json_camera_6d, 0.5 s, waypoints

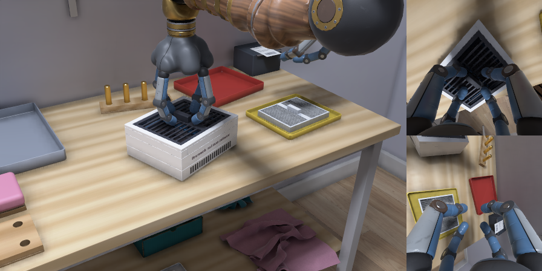R 218 -224 1116, -56 47 68, 30 -66 69, 50, tips 0 -35 179, 35 0 178, 0 35 179, -35 0 179. L -45 -53 987, 0 87 49, 63 -38 68, 54, tips 0 37 179, 37 0 179, 0 -37 179, -37 0 179. Base. Camera 544, 0 -87 -49
{"right": {"position": [0.218, -0.224, 1.116], "rotation": [-0.772, -0.592, -0.231, 0.295, -0.656, 0.694], "gripper": 0.050, "thumb": [0.000, -0.035, 0.179], "index": [0.035, 0.000, 0.178], "middle": [0.000, 0.035, 0.179], "ring": [-0.035, 0.000, 0.179]}, "left": {"position": [-0.045, -0.053, 0.987], "rotation": [-0.776, -0.313, 0.547, 0.630, -0.382, 0.676], "gripper": 0.054, "thumb": [0.000, 0.037, 0.179], "index": [0.037, 0.000, 0.179], "middle": [0.000, -0.037, 0.179], "ring": [-0.037, 0.000, 0.179]}, "base": [0.000, 0.000, 0.000]}

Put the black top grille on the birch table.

{"right": {"position": [0.218, -0.224, 1.116], "rotation": [-0.769, -0.595, -0.235, 0.297, -0.658, 0.692], "gripper": 0.051, "thumb": [0.000, -0.035, 0.178], "index": [0.035, 0.000, 0.178], "middle": [0.000, 0.035, 0.178], "ring": [-0.035, 0.000, 0.178]}, "left": {"position": [-0.045, -0.053, 0.987], "rotation": [-0.776, -0.313, 0.547, 0.630, -0.382, 0.676], "gripper": 0.037, "thumb": [0.000, 0.027, 0.179], "index": [0.028, 0.000, 0.179], "middle": [0.000, -0.029, 0.179], "ring": [-0.029, 0.000, 0.179]}, "base": [-0.001, 0.000, 0.000]}
